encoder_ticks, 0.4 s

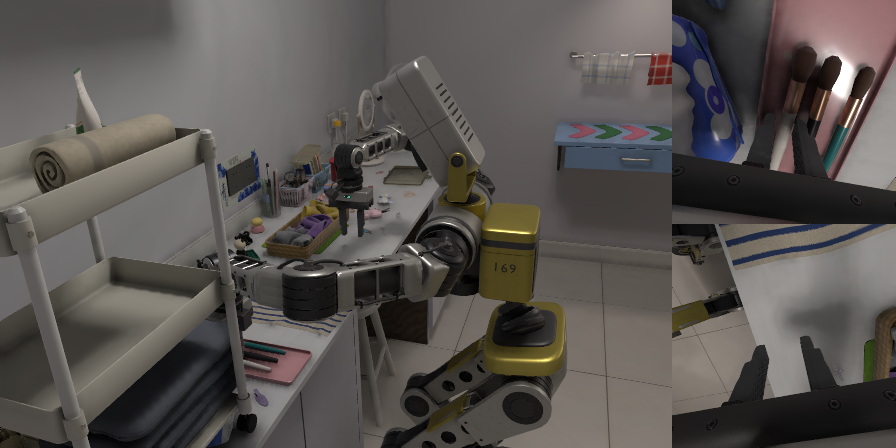R joints 117 44 -99 119 112 -89 -16, 354 -143 884, 0 0 -100, 100 -1 0, 36. L joints 114 61 -120 97 100 -80 30, 451 342 786, 0 1 -100, -4 -100 -1, 20. Torso joints 235. Base. Camera -159 1219 1492, 35 -86 -37, -93 -36 -6
3375,2547,923,3404,3317,1031,1870,36,3343,2739,678,3150,3184,1136,2388,20,235,0,0,2048

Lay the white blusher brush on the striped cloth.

3374,2547,922,3405,3316,1032,1870,36,3339,2738,677,3150,3182,1141,2388,20,235,0,0,2048
